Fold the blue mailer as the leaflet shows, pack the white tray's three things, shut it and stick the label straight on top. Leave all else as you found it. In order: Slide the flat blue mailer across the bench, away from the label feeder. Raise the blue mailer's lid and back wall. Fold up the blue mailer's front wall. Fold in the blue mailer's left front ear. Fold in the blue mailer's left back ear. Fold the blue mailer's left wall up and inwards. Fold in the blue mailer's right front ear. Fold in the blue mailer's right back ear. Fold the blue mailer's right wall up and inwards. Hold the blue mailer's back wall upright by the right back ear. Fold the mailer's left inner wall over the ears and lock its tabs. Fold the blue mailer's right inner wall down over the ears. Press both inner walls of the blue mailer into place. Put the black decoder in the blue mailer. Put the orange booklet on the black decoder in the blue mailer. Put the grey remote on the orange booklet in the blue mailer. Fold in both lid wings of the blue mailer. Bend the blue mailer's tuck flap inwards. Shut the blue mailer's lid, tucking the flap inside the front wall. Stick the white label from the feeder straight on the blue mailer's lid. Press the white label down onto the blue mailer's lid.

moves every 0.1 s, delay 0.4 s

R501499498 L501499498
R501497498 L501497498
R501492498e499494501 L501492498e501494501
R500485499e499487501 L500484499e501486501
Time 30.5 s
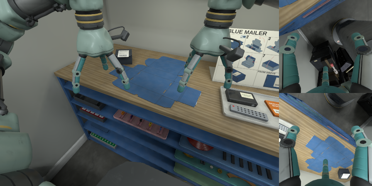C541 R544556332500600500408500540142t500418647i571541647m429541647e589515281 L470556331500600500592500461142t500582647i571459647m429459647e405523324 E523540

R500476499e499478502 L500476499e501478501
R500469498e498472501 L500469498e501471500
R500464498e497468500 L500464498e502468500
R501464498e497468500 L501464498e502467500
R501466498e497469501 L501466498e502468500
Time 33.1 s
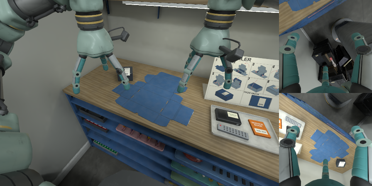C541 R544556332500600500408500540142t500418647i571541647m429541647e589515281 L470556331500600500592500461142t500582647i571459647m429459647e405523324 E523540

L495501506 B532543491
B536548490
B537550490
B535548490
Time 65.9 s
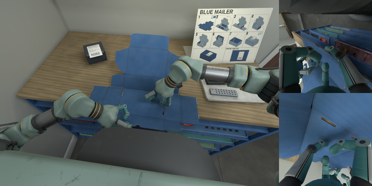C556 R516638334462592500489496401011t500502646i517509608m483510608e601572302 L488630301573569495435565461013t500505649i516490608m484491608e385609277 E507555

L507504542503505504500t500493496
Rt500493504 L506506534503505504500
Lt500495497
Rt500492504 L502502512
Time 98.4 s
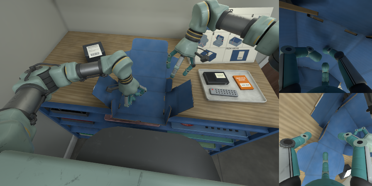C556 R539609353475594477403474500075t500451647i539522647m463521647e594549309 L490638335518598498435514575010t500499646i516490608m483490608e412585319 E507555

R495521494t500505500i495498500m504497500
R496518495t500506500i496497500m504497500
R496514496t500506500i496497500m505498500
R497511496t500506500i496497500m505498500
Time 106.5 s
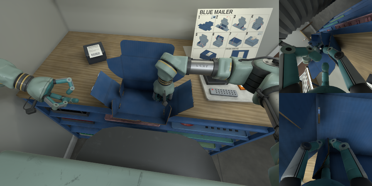C556 R526638337503600505417500556002t500491647i507506646m494506647e589568310 L433608315582557493444582515010t500500647i516490608m483490608e356552260 E507555

Lt500549508i529483537m471484537
Lt500567500i543475534m457475534
Lt500559493i546474518m454474518
Li530483503
Li515492498m486492498
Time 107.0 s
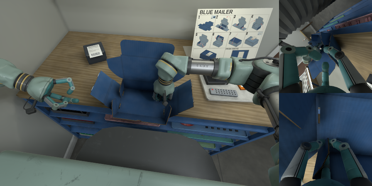C556 R526638337503600505417499555002t500491647i507506646m494506647e590568310 L433608315582557493444582515024t500513652i520488621m480488621e356552260 E507555

hold
hold
L501507500499498499500t500492500i493504500m507503500
L501515500498496497500t500487500i490506500m510505500
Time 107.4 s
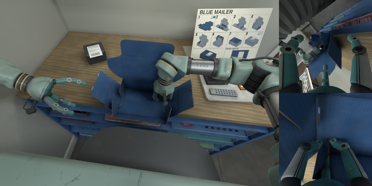C556 R526638337503600505417499555002t500491647i507506646m494506647e590568310 L433608315582557493444582515142t500579648i568461648m431461648e356552260 E507555

L501522501498494496500i490505500m510505500
L501524501498493495500t500496500i498501500m502501500
L501525501498493495500t500491502i485509503m515509503
L501525501497493495500t500502500i498501500m502502500
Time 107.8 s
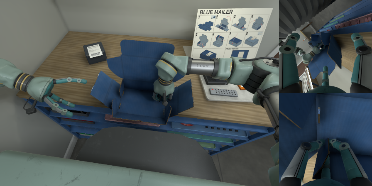C556 R526638337503600505417499555002t500491647i507506646m494506647e590568310 L433609315582557493445582514138t500577647i567462647m433461647e356552260 E507555

L501525501497493495500t500501499m501501499
L502525500497493495500t500502499i501499499m498499499
L502526500498493494500t500485501i482510500m517510500
L502526500498492494500t500498499i501499499m499499499
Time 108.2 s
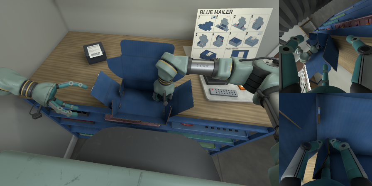C556 R526638337503600505417499555002t500491647i506506646m494506647e590568310 L434615316585552497448585509121t500568648i559466648m441465648e356554260 E507555

L501525501498492495500t500502499
L503523500497493495500
L514512499498495497500
L526499497499497499500
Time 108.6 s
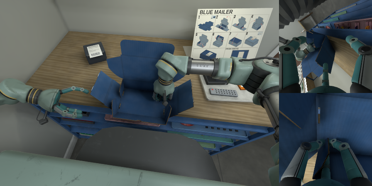C556 R526638337503600505417499555002t500491647i506506646m494506647e590568310 L434624316589546503453588502100t500561648i549472648m451472648e356560261 E507555

L535487495499499502500
L539479494500499503500i501500500
L539474494500500503500
L538472494500500503500
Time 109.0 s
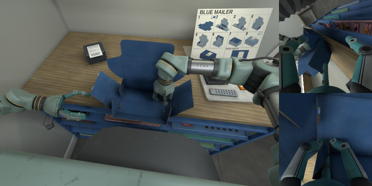C556 R526638337503600505417499555002t500491647i506506646m494506647e590568310 L436630316590542508458591497117t500567647i557467647m443467647e357564261 E507555

L539473494500500504500
L541476493500500504500
L543480493499500504500
L543484494501500504500
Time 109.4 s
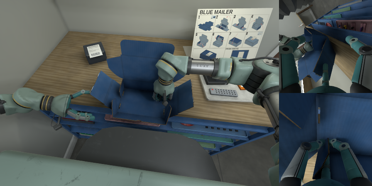C556 R526638337503600505417499555002t500491647i506506646m494506647e590568310 L447625315589545508456589496118t500567647i558467647m442467647e357564262 E507555

L535493497507505505500
L526502501515509507500
L517509503522512508500m499499500
L512513503527511508500
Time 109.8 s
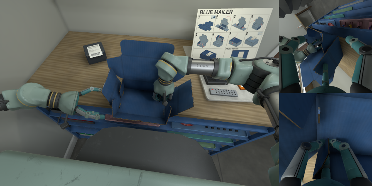C556 R526638337503600505417499556002t500491647i506506646m494506647e589568310 L458619313587548508452588496118t500567647i558467647m442467647e358565264 E507555

L509514503529509506500
L507515502531507505500m501498500
L506515502532506503500
L506515502532505501500m503498501
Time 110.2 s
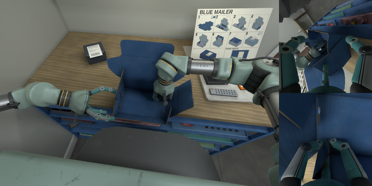C556 R526638337503600505417499556002t500491647i506506646m494506647e589568310 L467618312585553508447584510119t500567647i558467647m442467647e361570270 E507555

L505514503532505500500m505498501
L505513503531504499500
L503509502523503499500m507500501
hold
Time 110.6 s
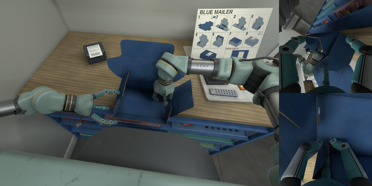C556 R526638336503600505417499556002t500491647i507506646m494506647e590568310 L469623314583553518444573539121t500567647i558467647m438467646e362573270 E507555

Lm507501501
Lm508501501
hold
Lm508501501
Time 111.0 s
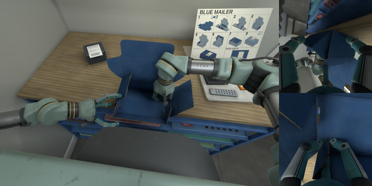C556 R526638337503600505417499555002t500491647i506506646m494506647e590568310 L470627316584543531447556564121t500567647i558467647m439465646e362578266 E507555

Lm508501501
L501500501t500497500i496502500m508503501
R501510499500500500500 L502499506497499502500t500489500i490506500m513507501
R501510499501500499500 L503497510494498503500t500489500i490506500m512508501
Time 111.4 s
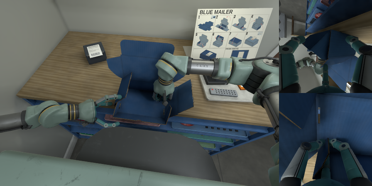C556 R526638337503600505417499555002t500491647i507506646m494506647e589568310 L470627316585542532448554566120t500567647i558467647m440465646e362579266 E507555

R501510499502500499500 L503495511493498504500t500491500i490506500m511508501e504500512
R501510499502500499500 L503494510493498504500t500495500i490506500m510508500
R501510499503500499500 L503494508493498504500t500497500i499500500m510507500
R501510499503500498500 L503494508492498504500t500496500i502499500m510507500
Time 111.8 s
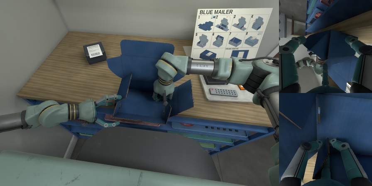C556 R526638337503600505417499556002t500491647i507506646m494506647e589568310 L470627316585543532448554566114t500564647i555469647m443466646e362579266 E507555

R501511499503499498500 L504493509492498505500t500494500m504503500
R501511499503499498500 L505493510491498506500t500492500m504503500
L505493511491499508500t500497500m504503500
L506494511492499509500t500496500i499499500
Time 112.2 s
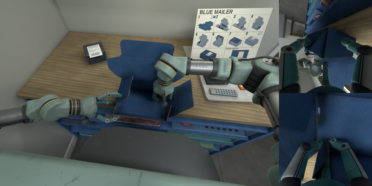C556 R526638337505600508417499556002t500491647i506506646m493506647e589567310 L471625319582548531444557560092t500554647i546474647m453472646e363578270 E507555

L506494512492499510500t500499500i498500500m501502501
L507495511493499510500t500491498i488506499m510507499
L507496511494500510500t500481496i473514496m523514495
L507497509495500508500t500471492i460521489m536521487
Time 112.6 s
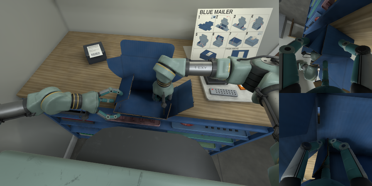C556 R526638337507599511417500556002t500491647i506506646m493506647e588567311 L472623322578556527440559554087t500547647i549473647m457474646e365579275 E507555

L506498508497499507500t500506501i496500500m497499501
L505499506499498504500i507495502m485492504
L505501504502499499500t500522504i512490503m476486506
L505503502504500494500t500509501i507495501m483490502
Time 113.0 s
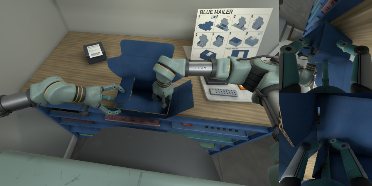C556 R526638336507599511417500556002t500491647i506506646m493506647e588567311 L473622325573564524434557550070t500539645i543477646m464479646e368580279 E507555

L504503501504501494500t500502500i503497500m490494500
Li501500500m495497500
Li499501500m499499500
Lm502501500
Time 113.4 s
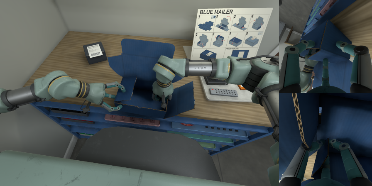C556 R526638336507599511417500556002t500492647i506506646m493507647e588567310 L474622327570567524431555548076t500546646i539477647m459477647e370582282 E507555

L501499500i498502500m504502500
Lm506503500
Li497502500m507503500
Lm508504500
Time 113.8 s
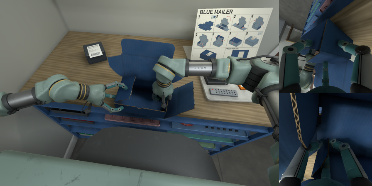C556 R526638336507599511417500556002t500492647i506506646m493507647e588567311 L475623327573563525434556550083t500546646i541476647m452473647e369582281 E507555

Lm509504500
Li496502500m508504500
Lm508504500
Lm507504499
hold
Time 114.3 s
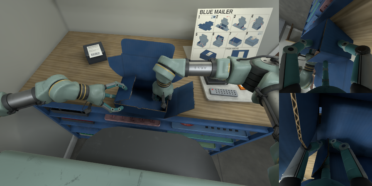C556 R526638336507599511417499556002t500492647i506506646m493507647e588567311 L475623327574563525435556550080t500546646i541477647m456475647e369582281 E507555

Li496502500
Li495502499
L502501502494498505500
L504502505488495511500
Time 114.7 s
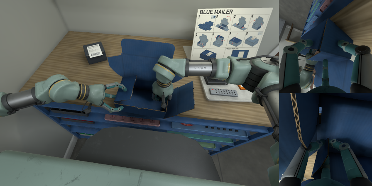C556 R526638337507599511417499556002t500492647i506506646m493507647e588567311 L475623327574563525435556550076t500546646i540477647m461477647e369582281 E507555

L506502506484493517500m503502499
L508502505484491522500m501502500
L509501503485490525500
L509500501487489526500m499502500e541490555
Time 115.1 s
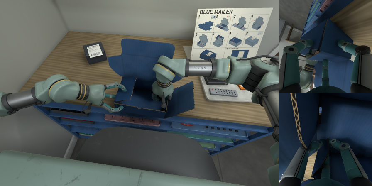C556 R526638337507599511417499556002t500492647i506506646m493507647e588567311 L475623327572565524433556548074t500546646i539477647m463478646e371582283 E507555

L509500501489488527500m498502500
L508500500489488528500
L508500500488489527500i496499501m497501501
L508501501486489526500i495498501
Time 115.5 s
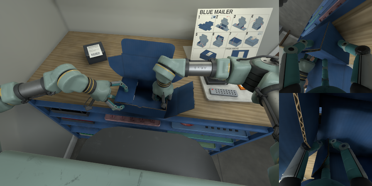C556 R526638337507599511417500556002t500492647i506506646m493507647e588567311 L476624328555582517418547534072t500546646i539479646m464478646e380582297 E507555

L507503502483493524500
L505505503481496521500i495497500m498500501
L503508504478501518500i494497500
L501511505476504515500i494496500
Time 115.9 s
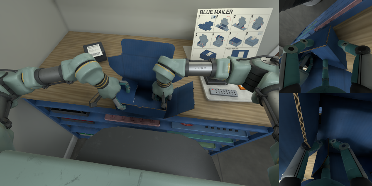C556 R526638337507599511417499556002t500492647i506506646m493507647e588567311 L477625328528595511405526519073t500546646i540480646m462479646e394577312 E507555

L499515507476506516500
L497518507478507518500i493497499
L497515506485506515500i492499499
Lm500502500
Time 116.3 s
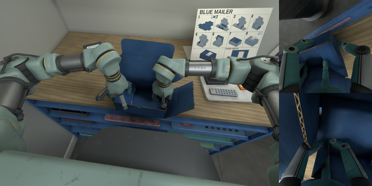C556 R525638337507599511417499555002t500492647i506506646m493507647e588567311 L478627328507599491401508513076t500546646i540479647m461477647e406573321 E507555

Li491502499
R501510499 Li491503499
Li490504499
Li490505499
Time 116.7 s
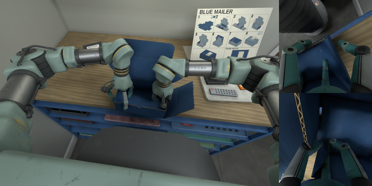C556 R525638336506599511417499555002t500492646i506507646m493507647e587567310 L476631329490595470402496519078t500546646i541474647m460477647e416570326 E507555

L498501501m501502499
L495501501500499502500i489506498
L490500500499498504500
L487500501i490506499
L486499501499498503500
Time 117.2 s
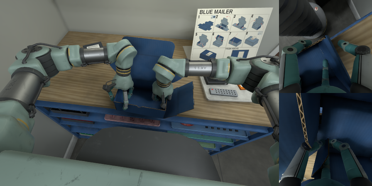C556 R525638336506599511417499555002t500492646i506507646m493507647e588567310 L476631329488594469402494520078t500546646i541474647m460477647e417570326 E507555

L486500502i494504500m502503500
L487500502i496503500m502504500
L488501502500497501500i498502500
L488502501500493501500i499502499m503508499
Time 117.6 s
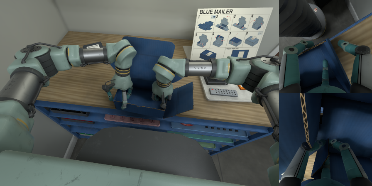C556 R525638336506599511417499555002t500492646i505507646m493507647e587567310 L474632329485594468402491519074t500546646i535478646m460476646e416569326 E507555

L489502500500490501500m504510499
L490503499500488501500i500501500m504511500
L491503498500489501500m504515500
L492504498i501500500m504518500
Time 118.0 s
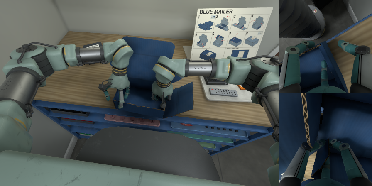C556 R525638336506599511417499555002t500493646i505507646m493507647e587567310 L471631329485593468402491518075t500546646i535479647m460471646e413569325 E507555

L493504499499494502500m503521500
L494504499i501499500m503524500
Li501499500m503526500
Li501498500m503528500
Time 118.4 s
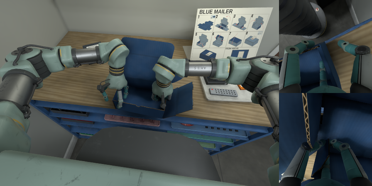C556 R525638336506599511417499555002t500493646i505507646m493507647e587567310 L469632329489594467401492510077t500546646i536480646m462464646e410570323 E507555

Li501498500m503530499
Li501498500m503531499
Li501498500m502532498
Lm502532497
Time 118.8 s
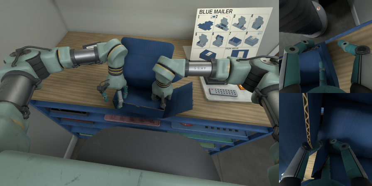C556 R524638336506599511417498555002t500493646i505508646m493507647e587567310 L469632329491594467401492507078t500546646i537479646m463464646e409571323 E507555

Lm501533497
Lm501533496
Lm502531496
Lm501531495
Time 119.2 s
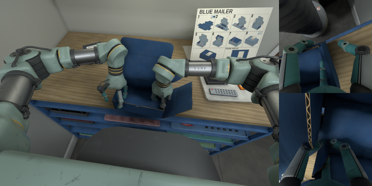C556 R524638336506599512417498555002t500493646i505508646m493508647e587567310 L469632329491594467400493507077t500546646i539478646m464467646e409571323 E507555

Lm501530495
Lm501527495
Lm500523495
L495501500500499502500m500522495
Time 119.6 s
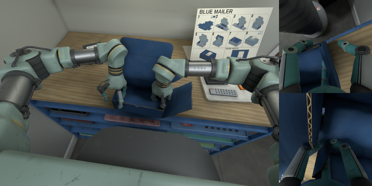C556 R524638336505599512417498555002t500493646i505508646m493508647e587567310 L469632329491594467401492507075t500546646i539477646m462477646e409571323 E507555

L502499501500505502500m499521495
L509497503500513502500m499520496
L507496504500513502500i499501500m500516497
L500496504m502511498
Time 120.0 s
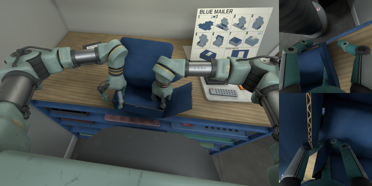C556 R524638336506599512417498555002t500493646i505508646m493508647e587567310 L469632329490594466401492507073t500546646i539477646m461484646e410571323 E507555

R504510498 L494497504m503504499
L490498503m503502499
L490499502500497501500m503501499
L490500501500493501500m502501499
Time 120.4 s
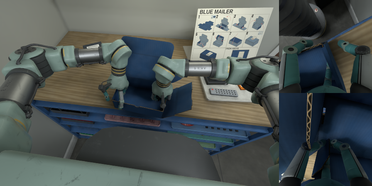C556 R525638336506599512417498555002t500493646i505508646m493508647e588567310 L471632329485593467402491518073t500546646i539477646m458494645e415569325 E507555

L491501500500490501500m502502499
L491502499500488500500m502503499
L493503499500489500500m502505500
L494504499
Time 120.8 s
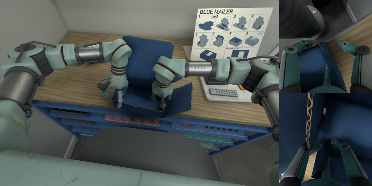C556 R525638336506599512417498555002t500494646i505508646m493508647e588567310 L469632330484593468403491520073t500546646i539477646m459488646e413568325 E507555

Li498501501m503507500
hold
hold
Li497501500
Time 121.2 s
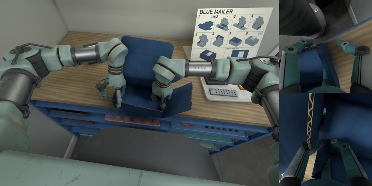C556 R524638336506599512417498555002t500494646i505508646m493508647e587567310 L468632330489594467401491510076t500546646i540477646m459479646e410570323 E507555

L497502499499498502500
Lm502510500
hold
hold
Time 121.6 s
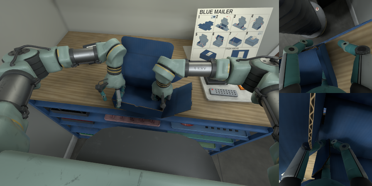C556 R524638336506599512417498555002t500494646i505508646m493508647e587567310 L467632330490594467401492508075t500546646i540478647m461477646e409570323 E507555

R503507498 L503501500502505499500
R502503498500500500500 L509500500505512496500m502511500
R501500498e501506498 L514499501507518494500i498500499
R501497499 L518497502508519494500
R507497506500498500500 L521496506506514495500m499504500
R514497514500497500500 L524497510504506497500m499494500
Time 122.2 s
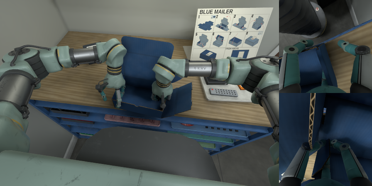C556 R524638336506599512417498555002t500494646i505508646m493508647e587567310 L467632330489594467401491508075t500546646i539478647m461477647e409570323 E507555

R520498522500496500500m501497499 L524498514502500499500m499491500
R523498526500495500500 L525498517501497499500i501499500m499491500
R523498527501495501500i498497499 L524498518500496500500
R523498527501495500500i498498499m501496499 L524499518500495500500
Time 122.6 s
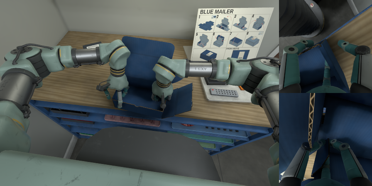C556 R525638336506599512416498555003t500491647i506507647m493507647e589568309 L473632331490597476404497527071t500546646i538478646m462488647e413569324 E507555

R523498527501495500500t500504498 L524499518500495500500
R523498527501495500500 L524499518501495500500
R523498527500495500500 L524498518501495500500
R522499525500496500500 L523498517501495500500
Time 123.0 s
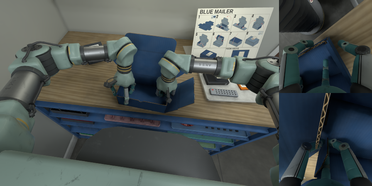C556 R532637344505599512414498551003t500491648i507506647m493507647e592567307 L480632337491597477403497525074t500546646i538477646m461478647e421569326 E507555

R516499518 L517499512
R509499510
R504498504501499500500i498497499m500496499 L503499502
hold
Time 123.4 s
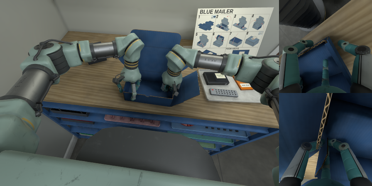C556 R539637353504599512411498546003t500491648i507506647m493507647e594566307 L488632343492597477402497519074t500546646i539477646m461478647e429568328 E507555

hold
hold
hold
hold
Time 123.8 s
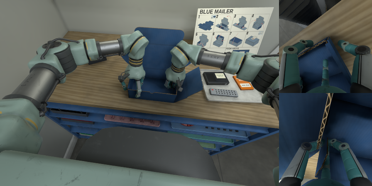C556 R541637356504599512410498544003t500491647i507506647m493507647e594565306 L491632345493597477402497517074t500546646i539477646m461478647e431568329 E507555

Ri499497499m500497499
R500498498 L499499498
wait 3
R499496498t500503498i500497499 L494502500496498501500
R499493498t500501500i500499500m500499500 L489505501492496503500
R499490498t500499500i501501500m499500500 L485508502489494505500
R500485499t500498500i502501500m498501500 L484509502488493506500
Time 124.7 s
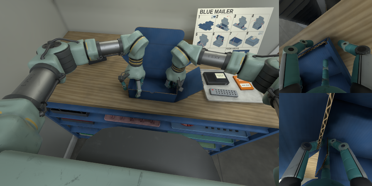C556 R542637357504599513410498544003t500491648i507506647m492507647e594565306 L491632345493597477401497517074t500546646i539477646m461478647e431568329 E507555

R500467499t500497500i503502500m497502500 L488506501491495505500
R500447499t500496500i504502500m496502500
R502431496500499502500t500489499i510505500m490505500
R504425491499496505500t500483499i516508500m484507500 Li500501501
